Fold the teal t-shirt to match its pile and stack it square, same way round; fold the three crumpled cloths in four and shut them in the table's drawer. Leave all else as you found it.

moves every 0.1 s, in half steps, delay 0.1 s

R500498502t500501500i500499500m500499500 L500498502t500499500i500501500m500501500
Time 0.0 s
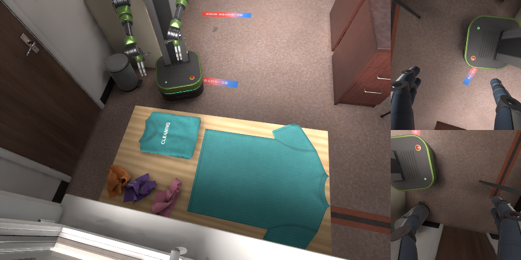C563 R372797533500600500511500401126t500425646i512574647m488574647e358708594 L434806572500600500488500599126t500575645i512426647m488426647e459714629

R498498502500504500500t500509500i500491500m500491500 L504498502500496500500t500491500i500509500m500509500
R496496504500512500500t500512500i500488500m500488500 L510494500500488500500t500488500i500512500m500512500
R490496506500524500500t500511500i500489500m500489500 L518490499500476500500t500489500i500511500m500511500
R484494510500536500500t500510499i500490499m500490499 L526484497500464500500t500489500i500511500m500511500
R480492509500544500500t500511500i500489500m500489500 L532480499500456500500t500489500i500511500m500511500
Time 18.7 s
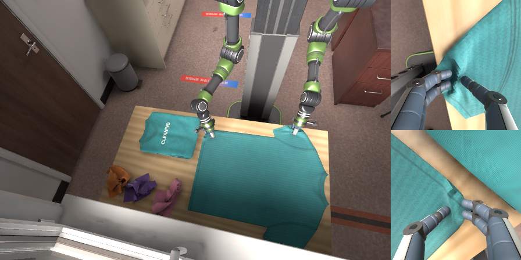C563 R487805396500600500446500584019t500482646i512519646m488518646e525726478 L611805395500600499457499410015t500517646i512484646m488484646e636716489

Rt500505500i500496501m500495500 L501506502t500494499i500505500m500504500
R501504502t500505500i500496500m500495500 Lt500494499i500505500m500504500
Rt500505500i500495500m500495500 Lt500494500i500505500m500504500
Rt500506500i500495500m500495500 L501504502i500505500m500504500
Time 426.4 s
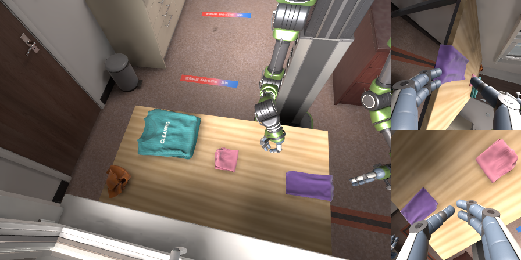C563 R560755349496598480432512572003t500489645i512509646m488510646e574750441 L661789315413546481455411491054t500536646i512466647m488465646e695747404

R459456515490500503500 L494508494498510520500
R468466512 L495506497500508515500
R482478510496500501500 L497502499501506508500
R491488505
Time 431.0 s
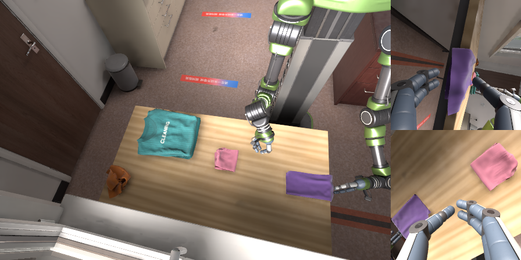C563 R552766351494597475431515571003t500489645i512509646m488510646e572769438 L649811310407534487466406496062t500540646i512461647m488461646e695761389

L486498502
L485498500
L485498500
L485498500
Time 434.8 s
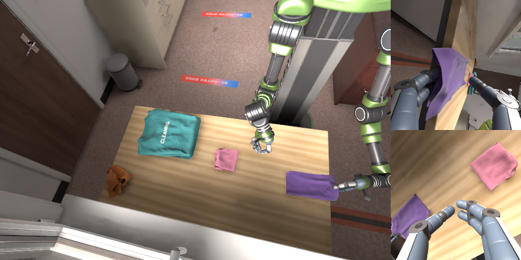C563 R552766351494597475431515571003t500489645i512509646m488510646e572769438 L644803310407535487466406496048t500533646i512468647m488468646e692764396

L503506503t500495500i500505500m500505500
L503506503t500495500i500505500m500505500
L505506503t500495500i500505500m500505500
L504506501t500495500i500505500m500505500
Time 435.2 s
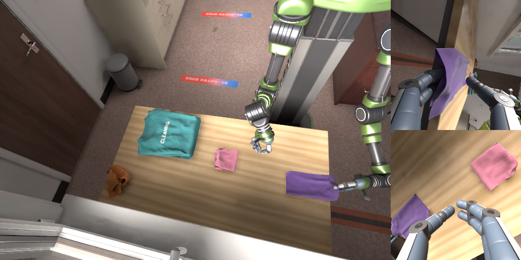C563 R552766351494597475431515571003t500489645i512509646m488510646e572769438 L645804310407535487466406496036t500527646i512473647m488474646e692764395

L504506501t500495500i500505500m500505500
L503506501t500495500i500505500m500505500
L503506501t500495500i500506500m500505500
L503506503t500495500i500506500m500505500
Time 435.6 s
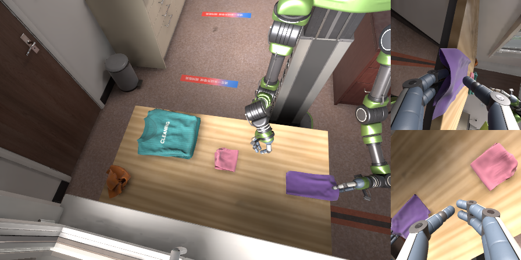C563 R552766351494597475431515571003t500489645i512509646m488510646e572769438 L645805310407535487466406496024t500521646i512479647m488480646e692763394

L505506503t500495500i500506500m500505500
L505506503t500495500i500506500m500505500
L504506501t500495500i500506500m500505500
L503506501t500495500i500506500m500505500
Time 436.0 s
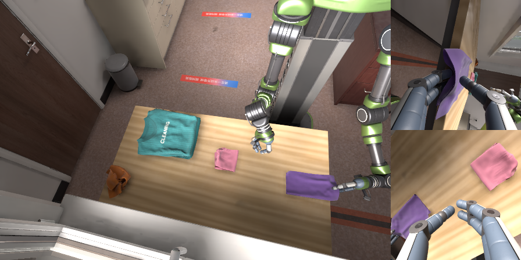C563 R552766351494597475431515571003t500489645i512509646m488510646e572769438 L646807310407535487466406496012t500515646i512486647m488485647e693763393

L503506503t500495500i500506500m500505500
Lt500495500i500506500m500505500
Lt500495500i500506500m500505500
Lt500494500i500507499m500505500
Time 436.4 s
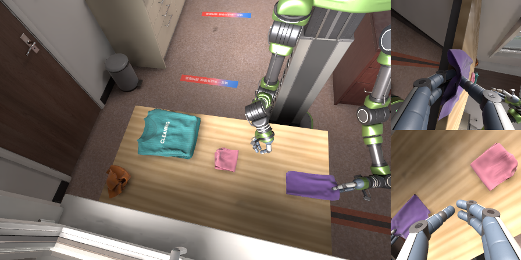C563 R552766351494597475431515571003t500489645i512509646m488510646e572769439 L646808310407534487466406496001t500509646i512492647m488491647e693762392

Lt500494500i500507499m500506500
Lt500498499m500506500
Lt500495498i500505498m500503499
Lt500488495i500510495m500508496
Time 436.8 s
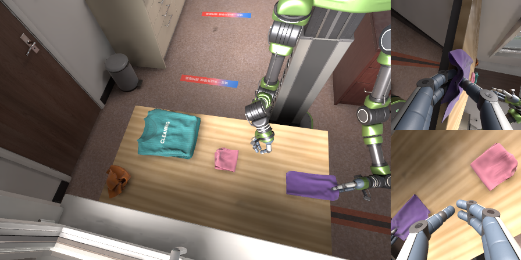C563 R552766351494597475431515571003t500489645i512509646m488510646e572769439 L647808310407535487466406496000t500509647i512494649m488494648e693762392

Lt500482492i500514493m500511494
Lt500479490i500517492m500515493
hold
Lt500481490
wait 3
L498490501499502496500
L494482502497504490500
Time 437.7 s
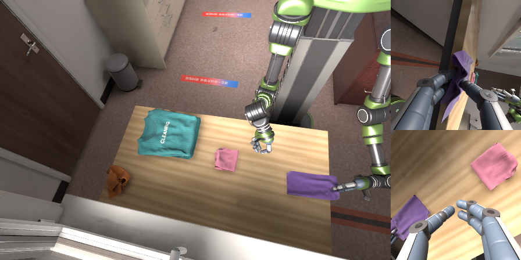C563 R552766351494597475431515571003t500489645i512509646m488510646e572769438 L647808310407535487466406496000t500506647i512494648m488494648e693762392

L490468503495506485500
L489460504493508479500
L484454503490508476500
L480456504490510474500
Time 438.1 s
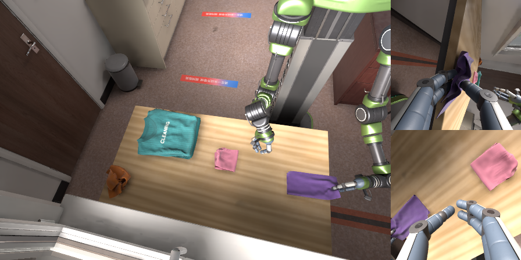C563 R552766351494597475431515571003t500489645i512509646m488510646e572769438 L645804310409541489459409499000t500506647i512494648m488494648e692764396

L477458505489510472500
L475462506489512472500
L473462507489510472500
L470462505489512472500
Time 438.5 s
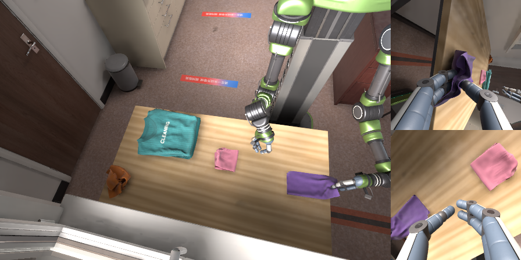C563 R552766351494597475431515571003t500489645i512509646m488510646e572769438 L642798311417554491445417507000t500506647i512494648m488494648e690765399

L468464506490510469500
L466468506490508469500
L463470508493504471500
L461474510493502471500
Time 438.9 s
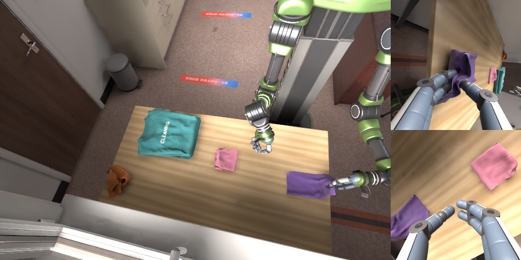C563 R552766351494597475431515571003t500489645i512509646m488510646e572769438 L637792311427568492432428515000t500506646i512494648m488494648e688765400

L457474509495500470500
L457476509495500470500
L457476509495500470500
L457478509495500470500
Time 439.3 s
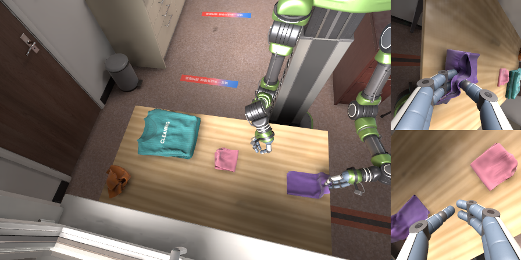C563 R551766351494597475431515571003t500489645i512509646m488510646e572769438 L630789313439579491421442518000t500506646i512494648m488494648e685766400

L455484510495500470500
L453490511494500468500
L451494511494500468500
L451496511494500466500
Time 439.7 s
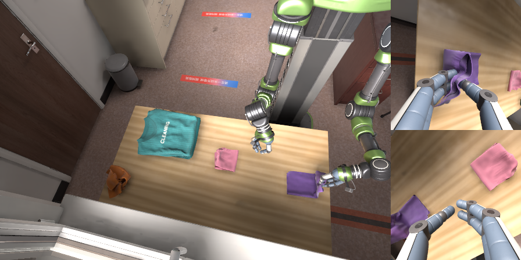C563 R551766351494597475431515571003t500489645i512509646m488510646e572769438 L623786314454588488412457519000t500506646i512494648m488494648e681765400

L451498511494498468500
L451500511496498468500
L453506511497498470500
L455510510497500470500
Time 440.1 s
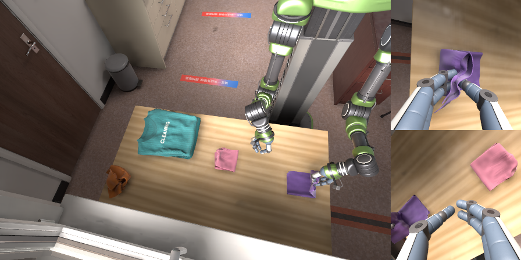C563 R551766351494597475431515571003t500489645i512509646m488510646e572769438 L616786316472595485405475520000t500506646i512494648m488494648e676764398

L456514512497500471500
L456516512497500471500
L457518509498500473500
L459522511498502473500
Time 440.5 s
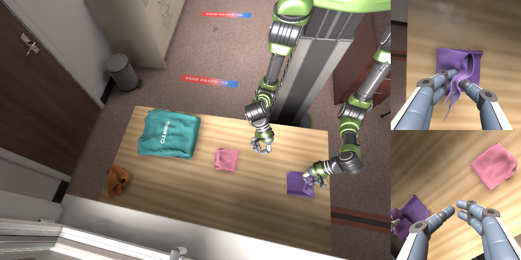C563 R551766351494597475431515571003t500489645i512509646m488510646e572769439 L608789317489598484402492520000t500506646i512494648m488494648e669762396

L461522508496504474500
L463524510495504477500
L467520508496502480500
L475516508496502487500
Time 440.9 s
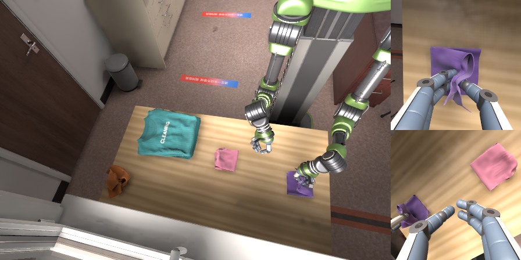C563 R551766351494597475431515571003t500489645i512509646m488510646e572769439 L602793318503598482403507521000t500506646i512494648m488494648e663760394

L487510504498502492500
hold
hold
hold
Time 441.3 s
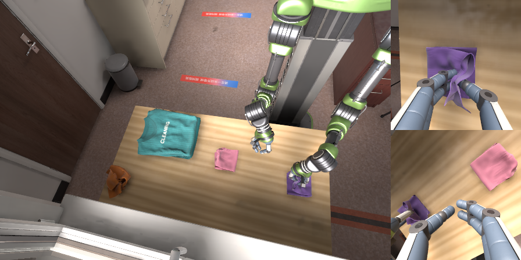C563 R551766351494597475431515571003t500489645i512509646m488510646e572769439 L598795319510598480403514522000t500506646i512494648m488494648e660759394

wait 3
L503498501
hold
hold
R495498504 L501500502499500498500
R487496504 L499502503500498494500
R473494507 L494502502499498492500
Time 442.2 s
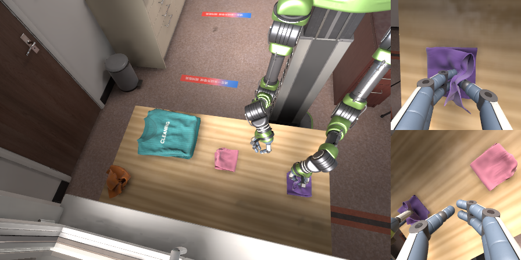C563 R551766351494597475431515571003t500489645i512509646m488510646e572769439 L599795319510598480403514522000t500506646i512494648m488494648e660759394

R465492509 L492502502501498489500
R459492511 L490504503500498487500
R457490511 L491504505500498487500
R457490511 L491504505498498488500
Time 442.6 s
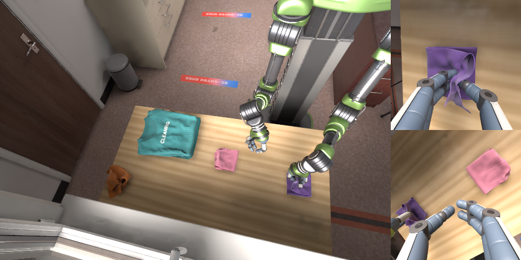C563 R545765352494597475431515571003t500489645i512509646m488510646e570769437 L597796319516597481404520521000t500506646i512494648m488494648e658758393

R459490511500502500500 L491504505498500488500
R465492509 L493504504499500490500
R475494508 L494502502499500492500
R485496505 L498502501
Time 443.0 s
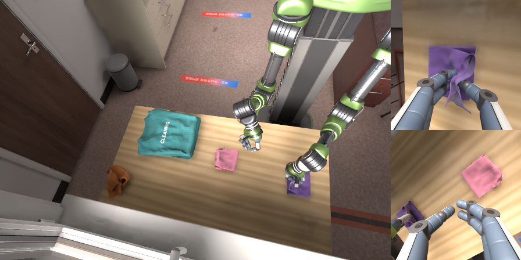C563 R538764354495597475432515572003t500489645i512509646m488510646e567768436 L596797319523595480406527520000t500506646i512494648m488494648e655756392

hold
hold
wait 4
R504498501
hold
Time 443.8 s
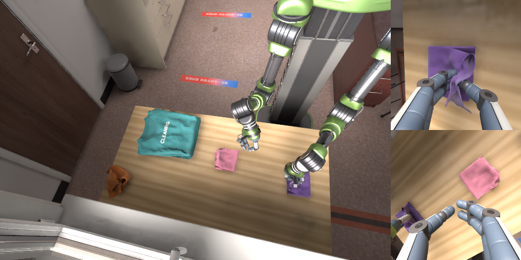C563 R537764354494597475432515572003t500489645i512509646m488510646e566768435 L595797319524595480406528520000t500506646i512494648m488494648e654756391

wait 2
Lt500482491i500516492m500514493
Lt500491494i500508495m500506496
Lt500507498i500493498m500492498
Lt500519499i500482498m500483499
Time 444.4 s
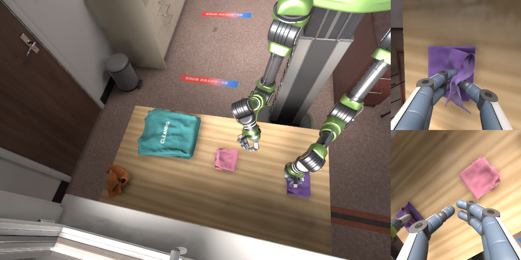C563 R537764354494597475432515572003t500489645i512509646m488510646e566768435 L595797319524595480406528520000t500506646i512494648m488493647e654756391

Lt500521500i500480499m500481500
Lt500515501i500485500
Lt500506500i500494500m500494500
Lt500501500
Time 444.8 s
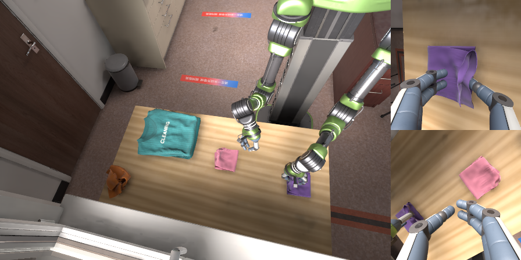C563 R537764354494597475432515572003t500489645i512509646m488510646e566768435 L595797319524595480406528520033t500526645i512475646m488476646e654756391

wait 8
R497496503 L495498504501500502500
R491496505 L487498506
R483498507 L477498507501500504500
R480498509 L469498510502500506500
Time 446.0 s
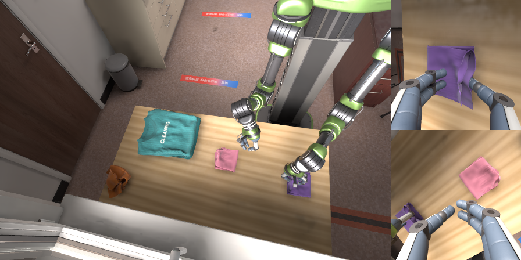C563 R536763354494597475432515572003t500489645i512509646m488510646e566768435 L595797320524595481406528520034t500526645i512475646m488475646e653755391

R475498508500498500500 L463496510502500508500
R475496508 L461494510501500508500
R473494508 L461490510501498510500
R475492508 L464488511499498511500
